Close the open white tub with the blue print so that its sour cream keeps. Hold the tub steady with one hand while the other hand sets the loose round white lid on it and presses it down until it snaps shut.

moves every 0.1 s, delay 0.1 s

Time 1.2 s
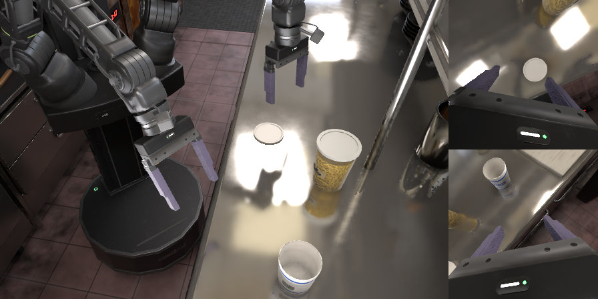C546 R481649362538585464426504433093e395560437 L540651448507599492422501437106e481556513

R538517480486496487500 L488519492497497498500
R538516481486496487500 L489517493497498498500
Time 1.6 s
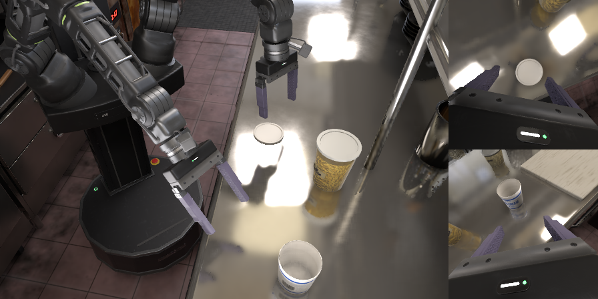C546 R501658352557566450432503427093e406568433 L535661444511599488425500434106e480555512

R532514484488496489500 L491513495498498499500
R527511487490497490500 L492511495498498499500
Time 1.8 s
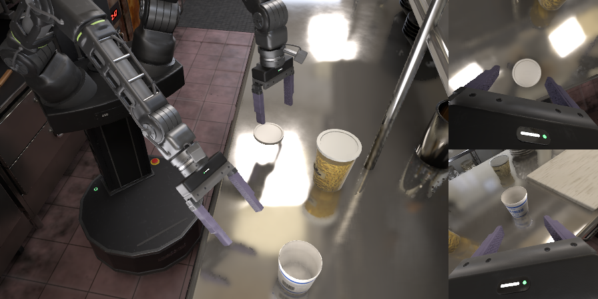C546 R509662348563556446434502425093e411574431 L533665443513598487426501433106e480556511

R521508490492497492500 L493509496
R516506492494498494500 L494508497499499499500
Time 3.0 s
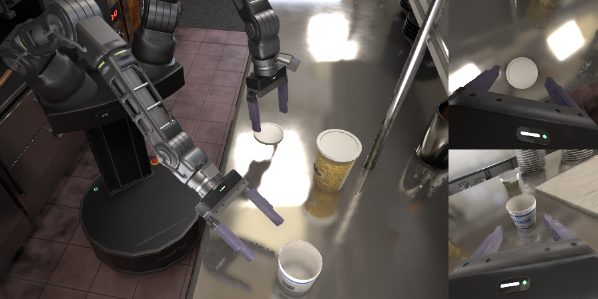C546 R518666343571542443437500422093e420586428 L530669441514598485428500431106e480556509

R500500499500500500496 L499500500500500500495
R506504494 L499506500
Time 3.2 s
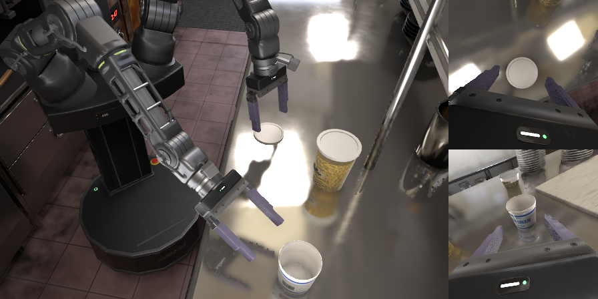C546 R518666343571542443437500422093e420586428 L530669441514598485428500431106e480556509

R513509488 L499512500
R519513483 L499517500
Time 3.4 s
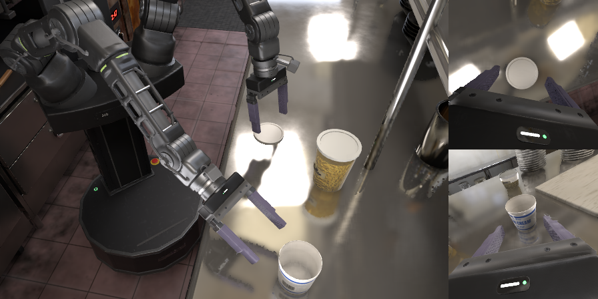C546 R521668341570543443437500422089e420588427 L530671441514598485428500431106e480556508

R523514481 L499518500
R522513482 L499515501
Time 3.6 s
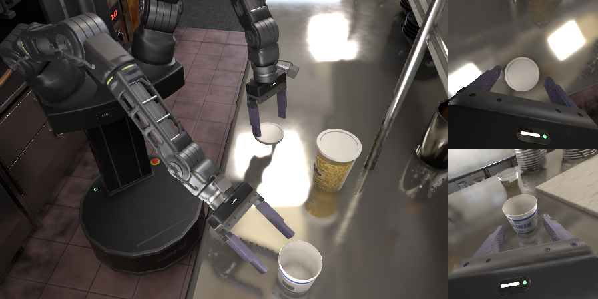C546 R524670338570543443437500422089e422595424 L530674441514598485428500431101e481557506

R519511485 L499512501
R514508489 L498510501
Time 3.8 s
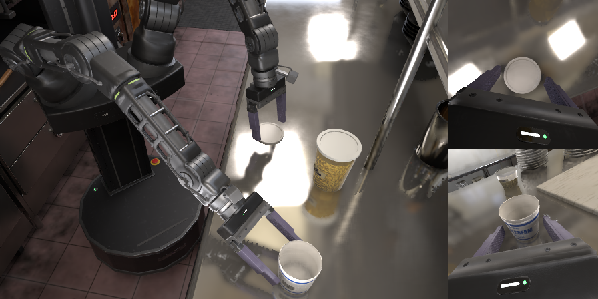C546 R531674333570543443437500422089e424604421 L531679441514598485428500431101e482558504

R510505492 L498507501
R505502496 L499503500
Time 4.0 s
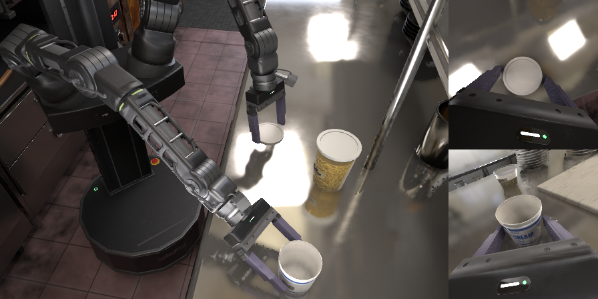C546 R534676330570543443437500422089e425612419 L530681441514598485428500431101e482558503

hold
hold
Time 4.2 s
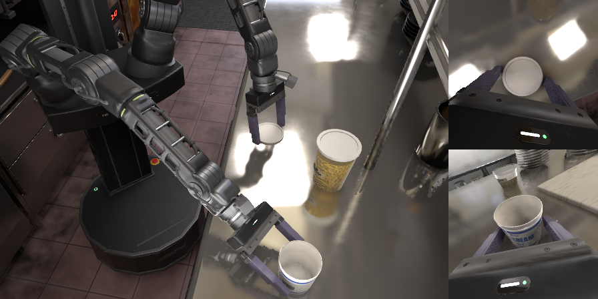C546 R535676330570543443437500422089e425616418 L531682441514598485428500431101e482559502

hold
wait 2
R498498501
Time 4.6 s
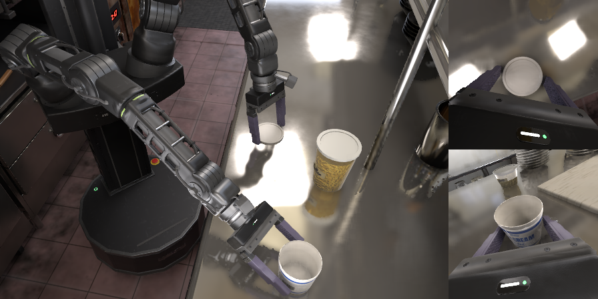C546 R535676330570543443437500422089e425616418 L530682441514598485428500431101e482559502

hold
R498498501
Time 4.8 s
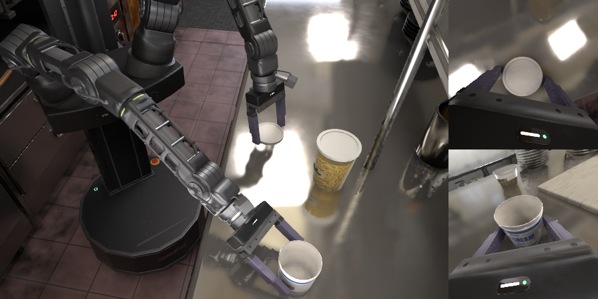C546 R534676330570543443437500422089e425616418 L531682441514598485428500431101e482559502

hold
hold
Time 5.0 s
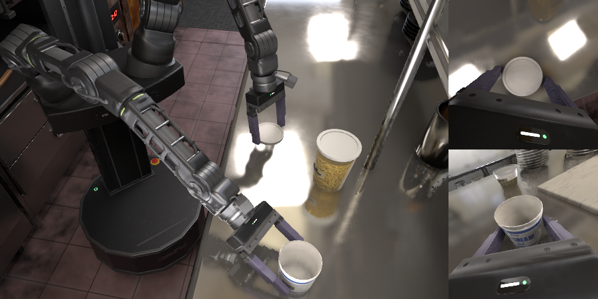C546 R534676330570543443437500422089e425616418 L531682441514598485428500431101e482559502

R498498501500500500497 L498499501500500500497
hold
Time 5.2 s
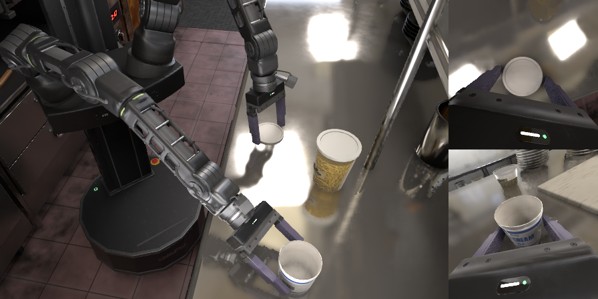C546 R534676330570543443437500422089e425616418 L530682441514598485428500431101e482559502

hold
R499499501499500499497 L499499500
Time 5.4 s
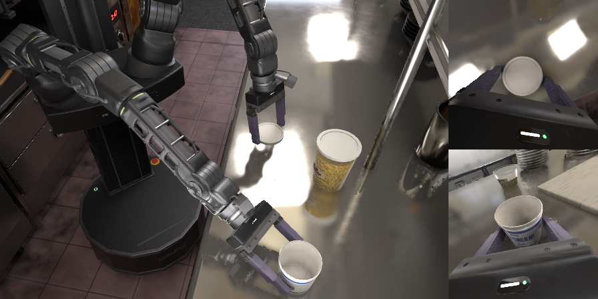C546 R534676330570543443437500422086e425615418 L530682441514598485428500431099e482559502

L499499500500500500497
R498499501500500500497
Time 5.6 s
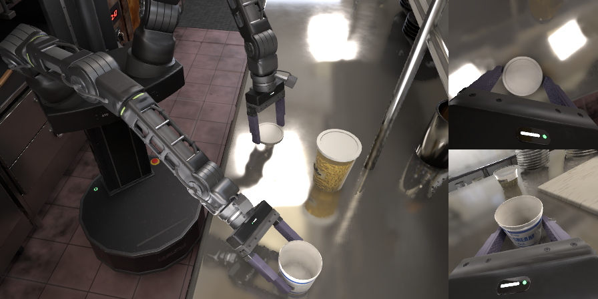C546 R534676330571542443437500422083e425615419 L530682441514598485428500431095e482559502

R498499500 L499499501500500499497
R498499500500500500497
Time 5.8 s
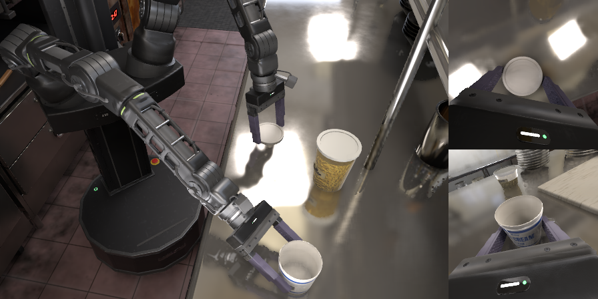C546 R534676330571542443437500422080e425615419 L530682441514598485428500431092e483559502

L499499500500500500497
R499499501500500500497
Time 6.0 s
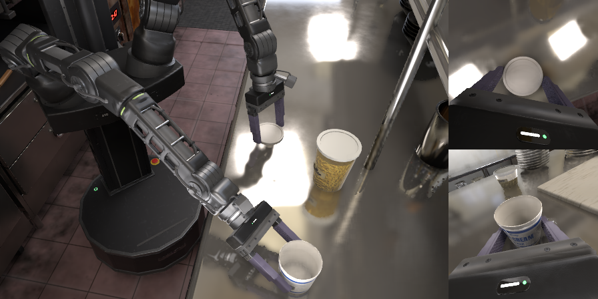C546 R534676330571542443437500422077e425615419 L530682441515598485428500431090e482559502

hold
hold
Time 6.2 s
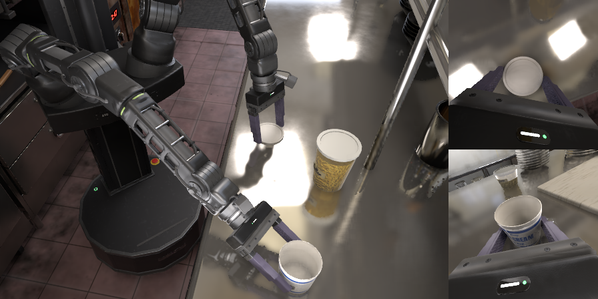C546 R534676330571542443437500422076e425615419 L530682441514598485428500431090e482559502

R498498502 L499498500
R496496510 L498490497
R492493520500499500500 L498479492
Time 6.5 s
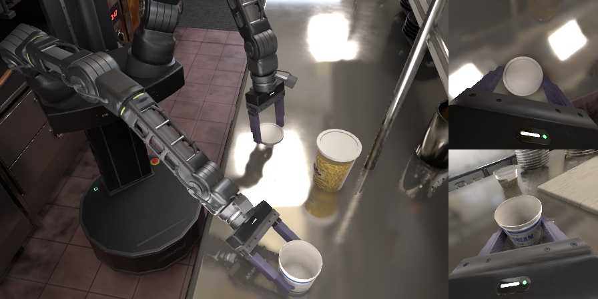C546 R534676330571542443437500422076e425615419 L531682441514598485428500431090e482559502

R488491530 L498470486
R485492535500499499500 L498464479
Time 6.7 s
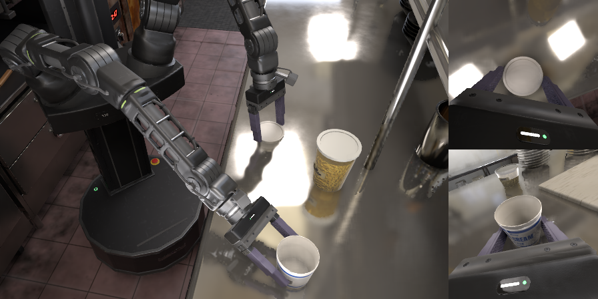C546 R533676334571543444438500422076e426609421 L530678439514598485428500431090e481558503

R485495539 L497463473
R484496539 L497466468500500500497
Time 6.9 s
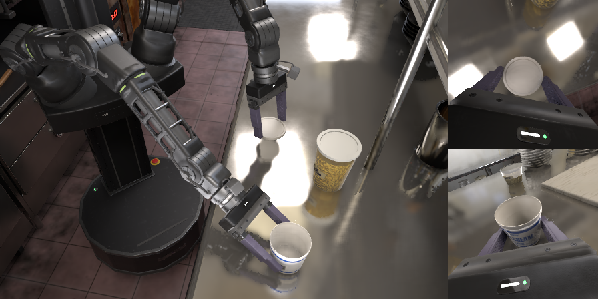C546 R530675342571542444438500421076e426600426 L530670435514598485428500431090e480557504

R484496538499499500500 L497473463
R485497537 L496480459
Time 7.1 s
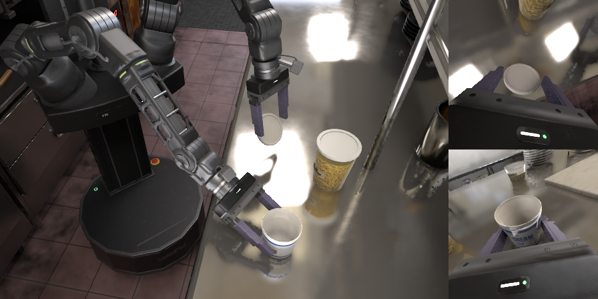C546 R526674351572542445439500421076e427593432 L530662428514598485428500431089e479557502

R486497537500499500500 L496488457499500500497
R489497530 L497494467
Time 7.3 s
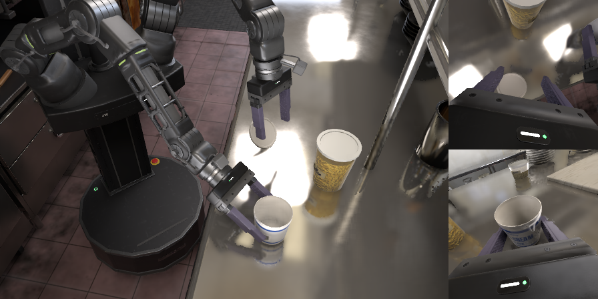C546 R523675359572542445439500421076e427588438 L529658418514598485428500431087e479559496

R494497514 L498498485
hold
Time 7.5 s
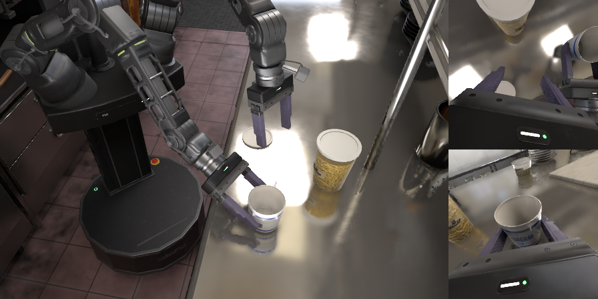C546 R521674365572543446440500420076e426585442 L529657412514598485428500431084e479562490

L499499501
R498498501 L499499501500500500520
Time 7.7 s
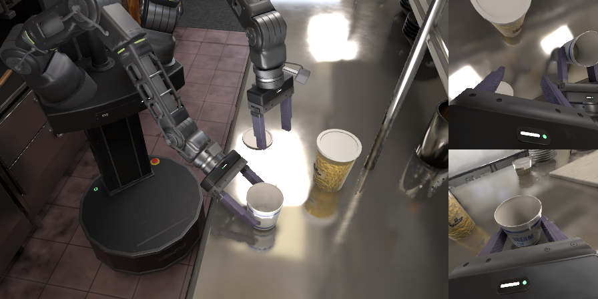C546 R520674366572543445440500420076e426584443 L529657410514598485428500431084e479562489

R496499506 L497502507
R495499513 L494508516
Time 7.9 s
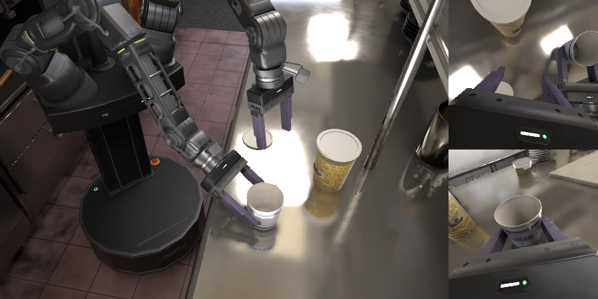C546 R520674367572543445440500420076e426584442 L529657410514598485428500431084e479562490

R494499517 L492513528
R493500518 L490516537
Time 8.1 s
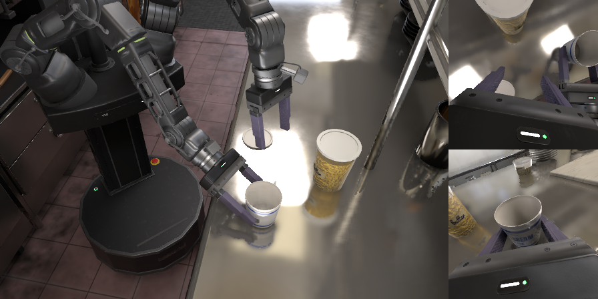C546 R520675368572543446440500420076e426583444 L528658411514598485428500431084e479561492

R494501516500499499500 L489519539
R495502512 L489520539
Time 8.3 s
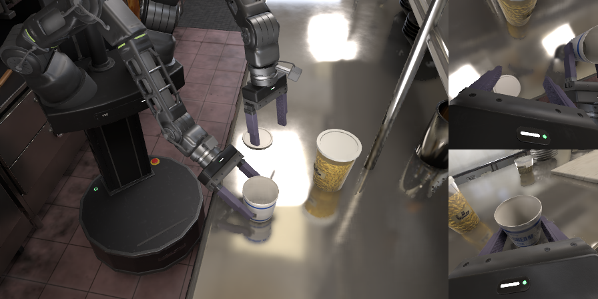C546 R518675373572543446440500420076e426582447 L526662421514598485428500431101e478558497

R496502507 L490522531
L493524522
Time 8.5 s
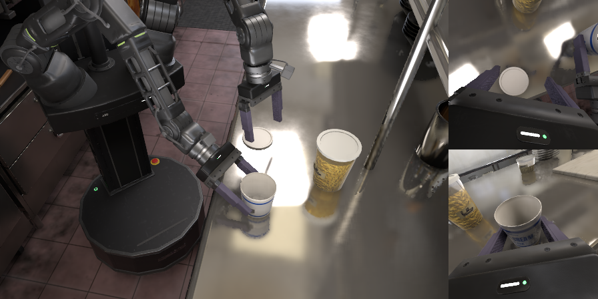C546 R517676376573542446441500420076e426582447 L524667429514598485428499431104e478556503

L496525513
L497523506
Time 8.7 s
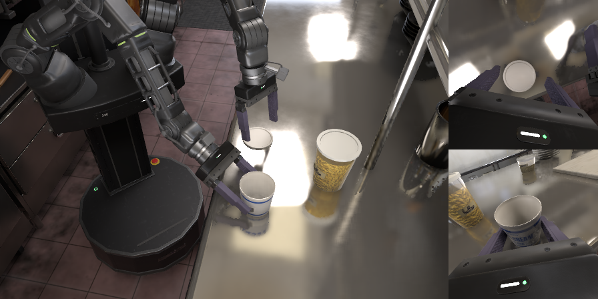C546 R517676377573542446441500420076e426582448 L522673434514598485428499431104e478556504

L498518502500500499500
L499513500
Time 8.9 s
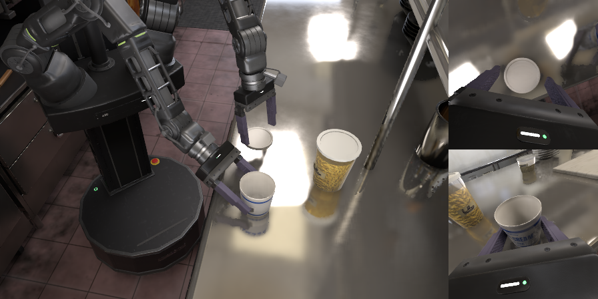C546 R517676377573542446441500420076e426582448 L522678436514598485428500431104e479557502

L499507500
hold
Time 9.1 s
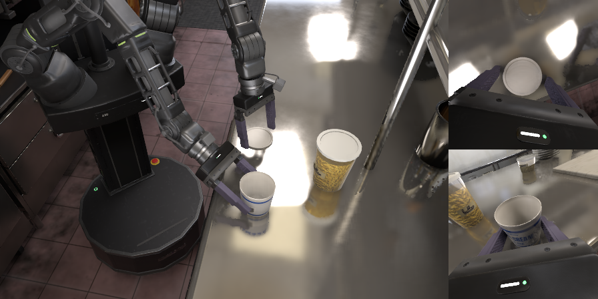C546 R517676377573542446441500420076e426582448 L522681436515598485428500431104e480558500

hold
L498499500500500500497
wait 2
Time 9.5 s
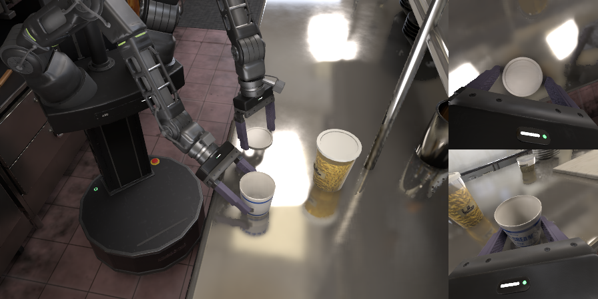C546 R517676377573542446441500420076e426582448 L522682436514598485428500431104e480558500

hold
hold
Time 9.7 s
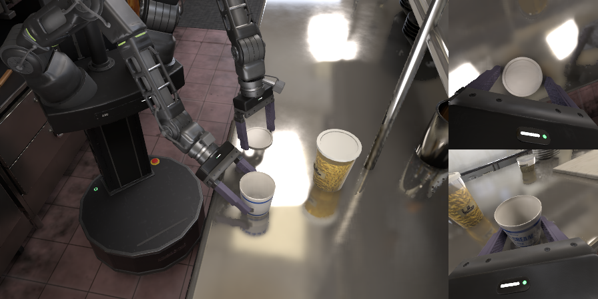C546 R517676377573542446441500420076e426582448 L522682436514598485428500431101e480558500

L499499501500500500497
hold
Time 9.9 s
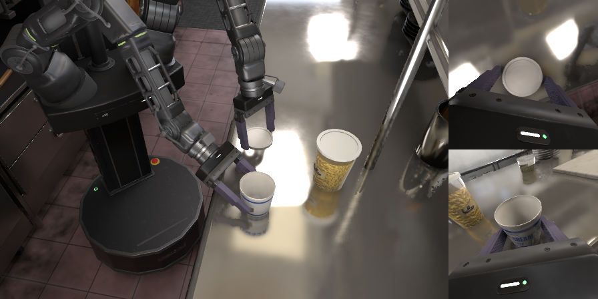C546 R517676377573542446441500420076e426582448 L522682436514598485428500431098e480558500

L499499500500500500497
hold
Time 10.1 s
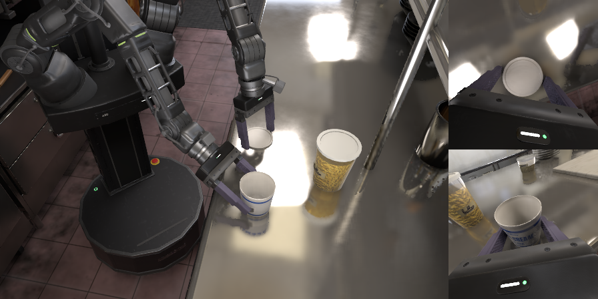C546 R517676377573542446441500420076e426582448 L522682436514598485428500431098e480558500

L499499500500500500497
hold
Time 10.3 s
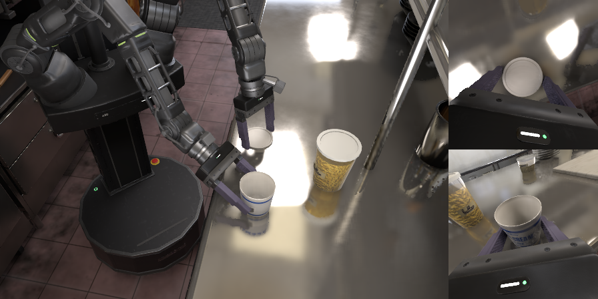C546 R517676377573542446441500420076e426582448 L522682436514598485428500431095e480558500

L498499501500500500497
hold
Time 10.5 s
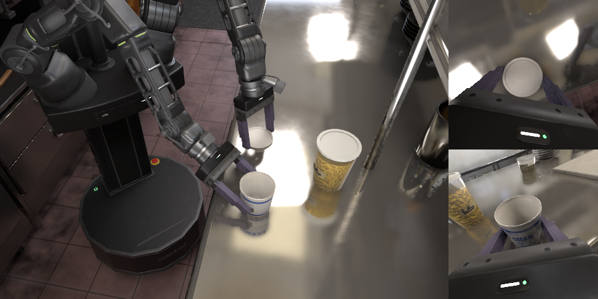C546 R517676377573542446441500420076e426582448 L522682436514598485428500431090e480558500

L499499500500500499497
L499499500
